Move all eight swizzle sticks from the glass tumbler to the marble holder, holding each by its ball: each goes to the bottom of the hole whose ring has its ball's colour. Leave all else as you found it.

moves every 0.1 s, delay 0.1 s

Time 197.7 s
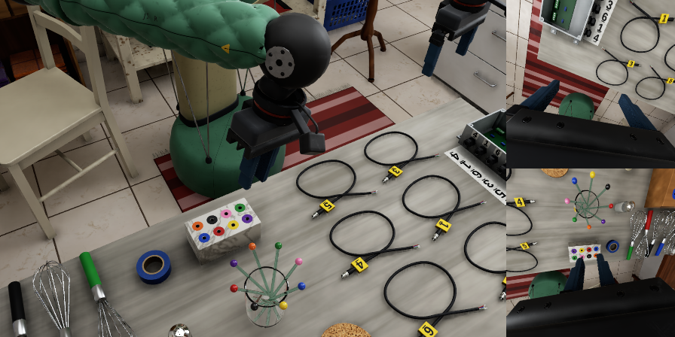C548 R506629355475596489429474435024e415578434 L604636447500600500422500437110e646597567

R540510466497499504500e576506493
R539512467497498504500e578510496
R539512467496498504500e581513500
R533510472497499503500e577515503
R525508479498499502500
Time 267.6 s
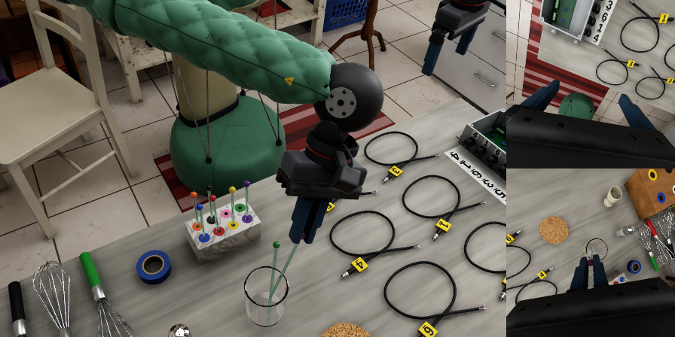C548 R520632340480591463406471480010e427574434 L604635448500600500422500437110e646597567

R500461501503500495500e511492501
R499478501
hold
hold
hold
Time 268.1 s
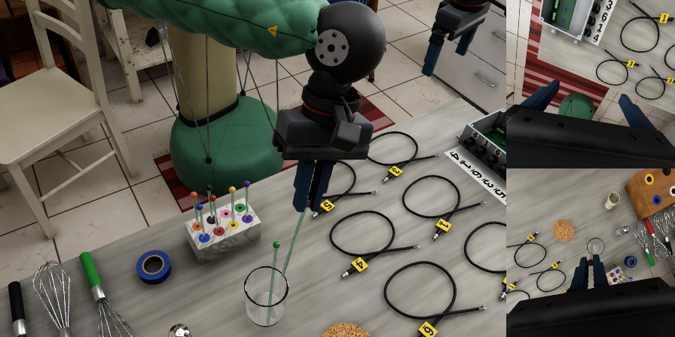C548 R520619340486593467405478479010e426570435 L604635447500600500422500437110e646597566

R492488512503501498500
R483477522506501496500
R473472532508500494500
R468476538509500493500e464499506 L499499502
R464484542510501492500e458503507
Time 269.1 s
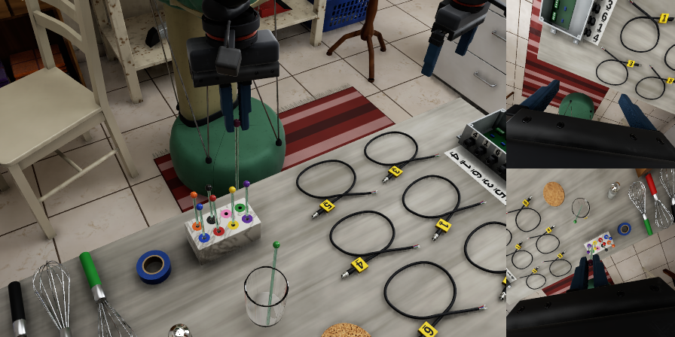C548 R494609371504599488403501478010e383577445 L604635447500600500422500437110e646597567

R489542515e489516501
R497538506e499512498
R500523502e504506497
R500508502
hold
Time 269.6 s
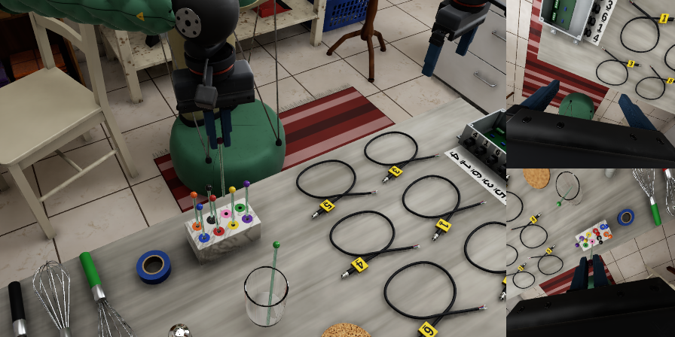C548 R490626376504599490403502478010e378582446 L604636447500600500422500437110e646597566

hold
R500500501 L500500502
R500500501 L500501501
R500506501
R501516502
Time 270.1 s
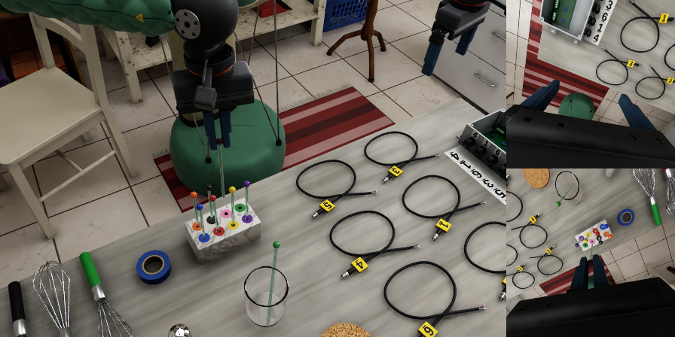C548 R490626376504599490403502478010e378582446 L604636447500600500422500437110e646597566

R501523502
R501524502
R501521502500500499500
R501515502 L500500502
R500510502
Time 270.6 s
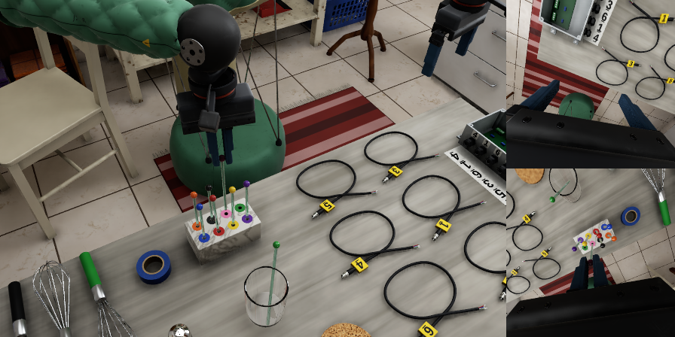C548 R490637376504599491403502478010e377586446 L604636447500600500422500437110e646597567

R500509502
R500507502e507499497
Re508496497
hold
hold
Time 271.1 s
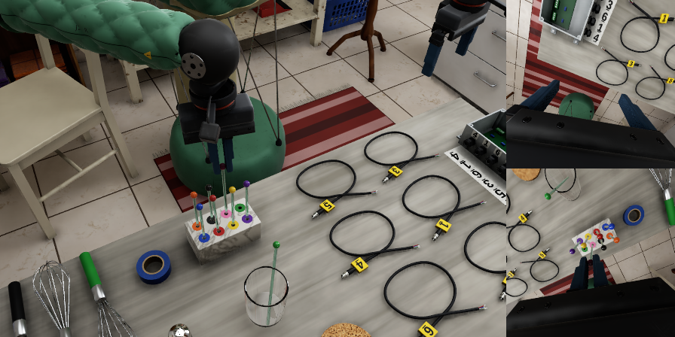C548 R490640377505599490403502478010e377586446 L604636447500600500422500437110e646597567

hold
R500512502
R500523502
R500525501
R500517501
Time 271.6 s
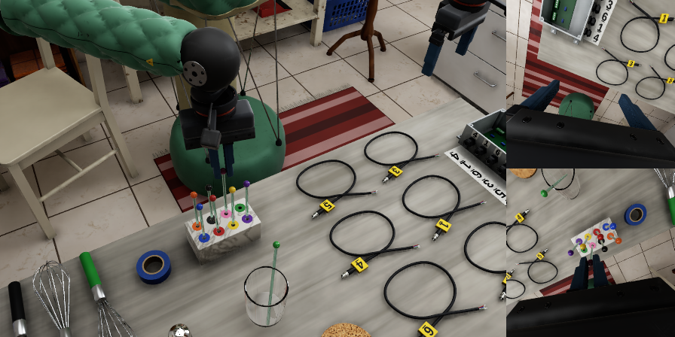C548 R490646377504599490403502478010e377589445 L604636448500600500422500437110e646597567

R500510502
hold
hold
hold
R500502501500500500510
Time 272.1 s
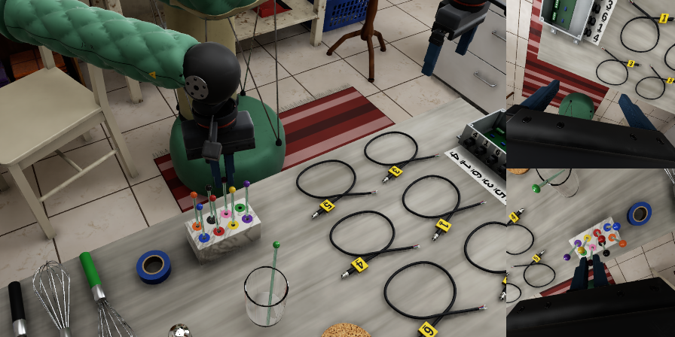C548 R490650377505599490403502478010e377589445 L604636448500600500422500437110e646597566

R500502501500500500506
hold
hold
hold
hold
hold
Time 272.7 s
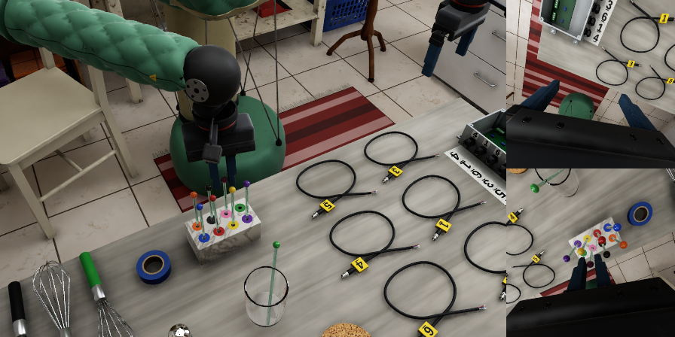C548 R490650377505599490403502478016e377590445 L604636447500600500422500437110e646597567

hold
R500499501
hold
hold
R500499502
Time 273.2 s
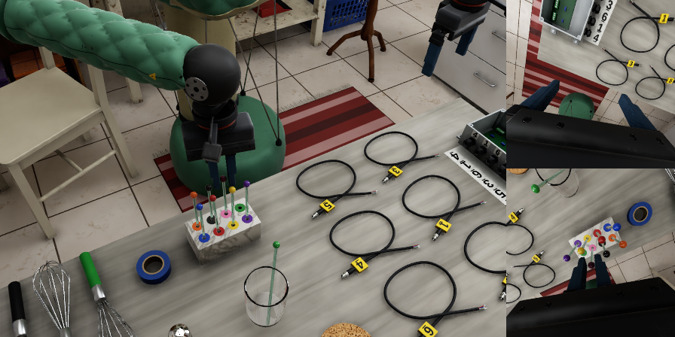C548 R490650377505599490403502478016e377590445 L604636447500600500422500437110e646597567

hold
hold
R500488501499500500500
R501477500497500501500
R505473497492500501500e510488497
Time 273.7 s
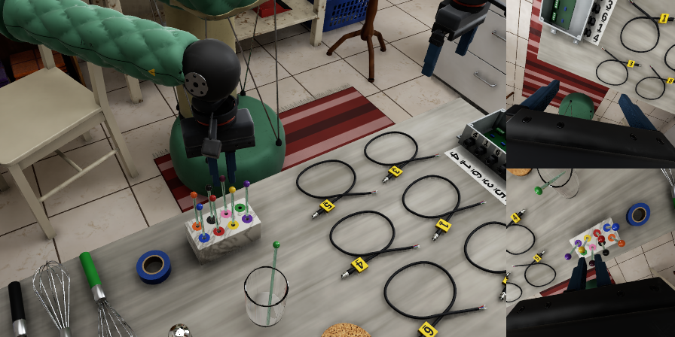C548 R490645376504599488403502478016e377588445 L604636447500600500422500437110e646597567

R510478494486500502508
R516488489483500502500
R521499484483500502500
R523506482483500502500
R523508482483500502500e528493490
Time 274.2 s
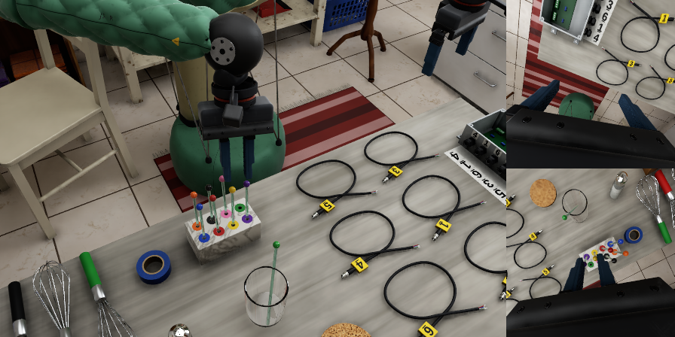C548 R499640369500592462403491479024e383585443 L604636447500600500422500437110e646597566

R523508483483500502500e529494490
R523506483483500502500
R522508483483500502500
R521509483483499502500
R516510485486499502500
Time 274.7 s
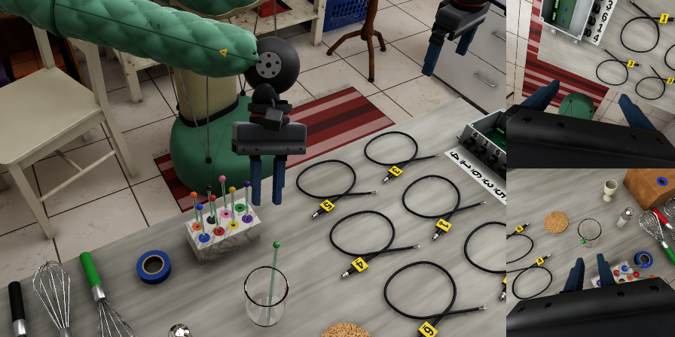C548 R511645358496577436403481483024e395584439 L604636448500600500422500437110e646597567

R509508488489500501500
R504504494
R501501499498500500500
hold
hold
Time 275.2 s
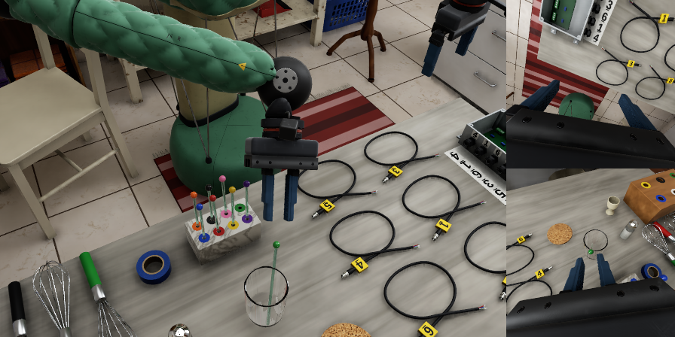C548 R513647355495570429404478485024e398585437 L604635448500600500422500437110e646597567

R499511490499500500500e513502496
R498522480e518506494
R498523479
R499515486500500500476
R500507494
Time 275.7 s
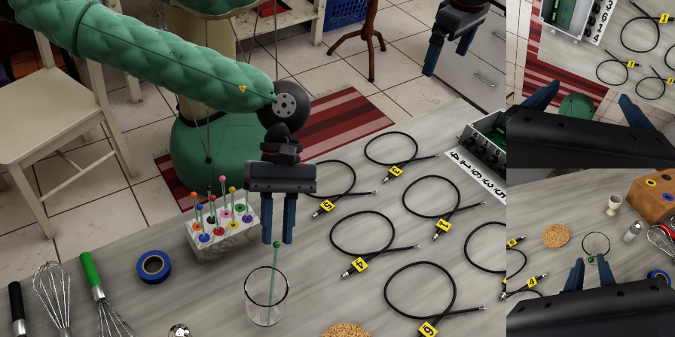C548 R512655346495570429404478485024e401587436 L604636447500600500422500437110e646597566

R500501500
hold
R500500501
hold
hold
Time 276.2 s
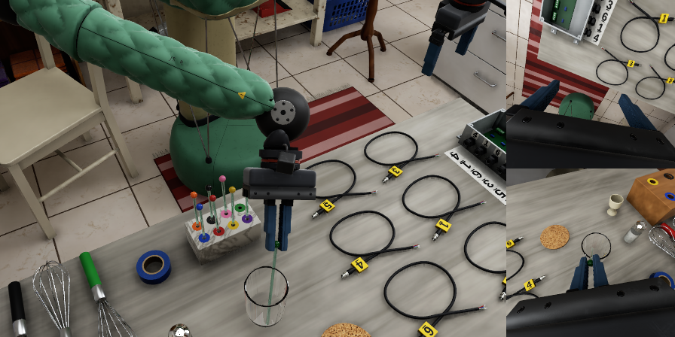C548 R512656346495570428404478485010e402588436 L604636448500600500422500437110e646597567

hold
hold
R500487502506500499500
R500473502513500498500
R500460503517500498500e510485500
R500453503517500498500e513482500
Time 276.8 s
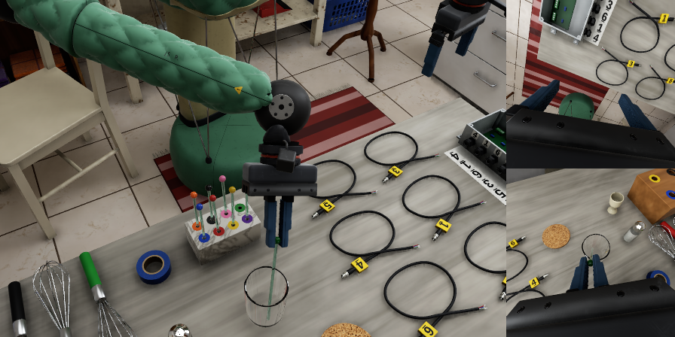C548 R512649346497578437403482482010e401584436 L604636447500600500422500437110e646597567

R501446503515500498500e514482500
R501445503512500498500e515483500
R500452502509500498500e515484500
R499463502506500499500
R500477501
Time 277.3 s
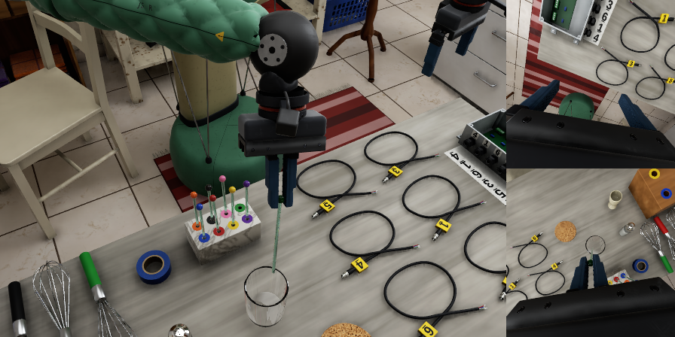C548 R512622346501590457403491479010e404575438 L604636448500600500422500437110e646597567

hold
hold
hold
R496490510503500500500
R491480519506500499500
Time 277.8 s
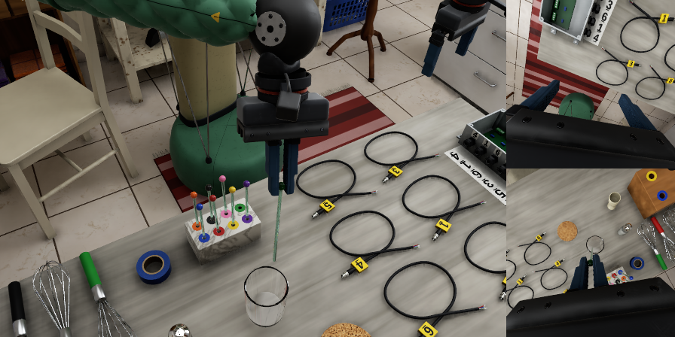C548 R512619347500591458403491479010e403574438 L604636447500600500422500437110e646597567

R485474530508500499500
R480476539510500499500e487495505
R478484544511500498500e482498506
R477495546512500498500e479503506
R477505545510500499500
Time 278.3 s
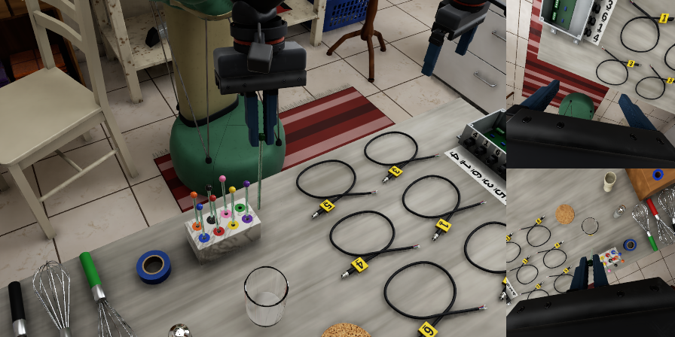C548 R504608365504596474403498478010e390573443 L604635448500600500422500437110e646597567

R478514541507500500500
R485530529
R494542515
R499542506e501511497
R500532503e504506497
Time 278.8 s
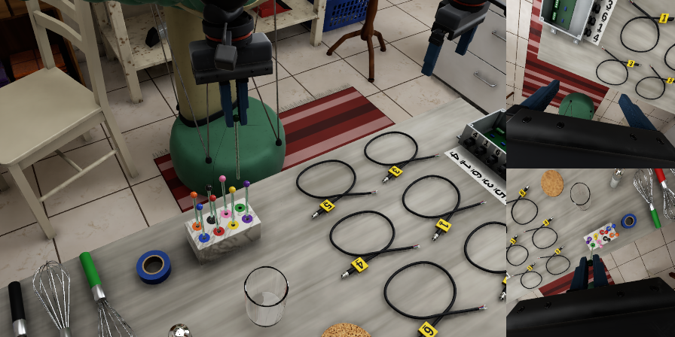C548 R496622380504598482403500477010e380581445 L604635448500600500422500437110e646597566

R500517502 L500500502
hold
R500499502
hold
R500502502
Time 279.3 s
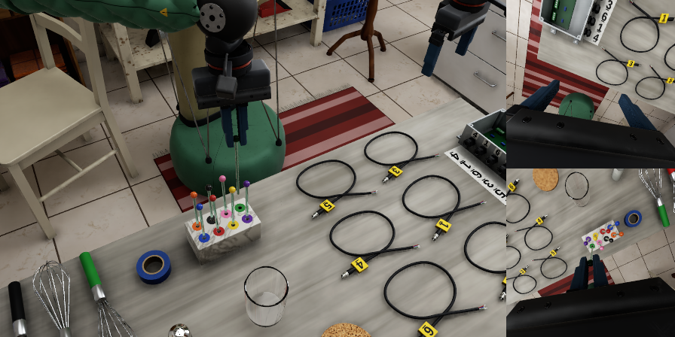C548 R496628380505598482403500477010e379582445 L604635448500600500422500437110e646597567

R501514501
R501525501
R501525502
R501519502
R500513502
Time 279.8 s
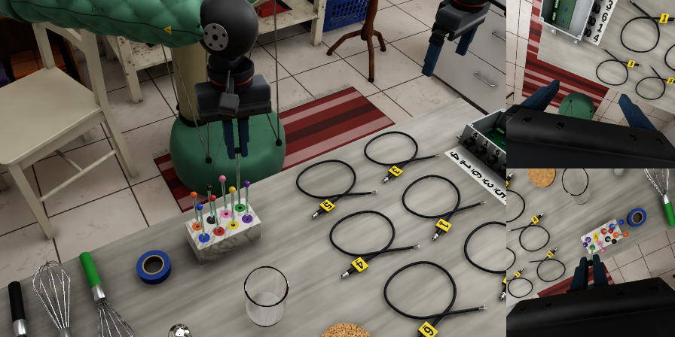C548 R497637380504598482403500477010e379586445 L604636447500600500422500437110e646597566

R500511502
R500506502
hold
hold
R500511501e507499497
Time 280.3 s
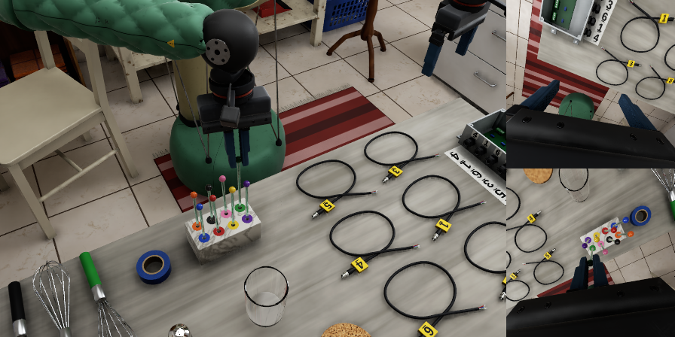C548 R497641380505598482403500477010e379587445 L604636448500600500422500437110e646597567

R500522501e508502496
R500524501
R500519501
R499511502
hold
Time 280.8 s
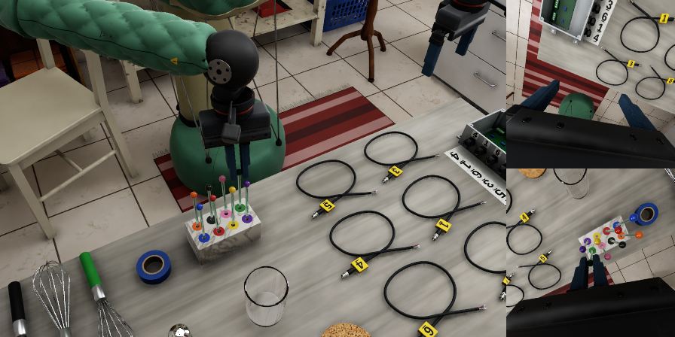C548 R497650380505598482403500477010e379589444 L604636447500600500422500437110e646597566

R500501502
hold
R500501501501500500510
R500501501501500500506
L500500501
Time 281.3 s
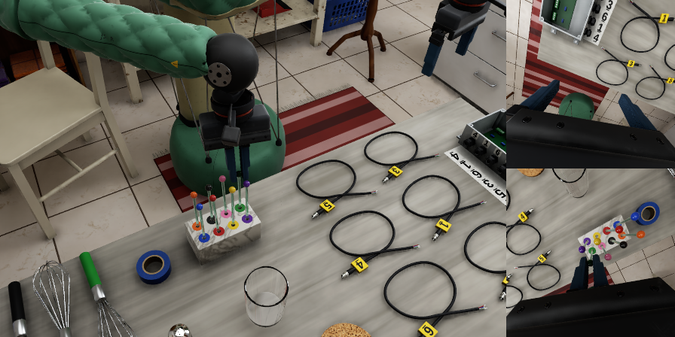C548 R497650380505598482403501477014e379589444 L604636448500600500422500437110e646597566

R500500502
hold
hold
hold
hold
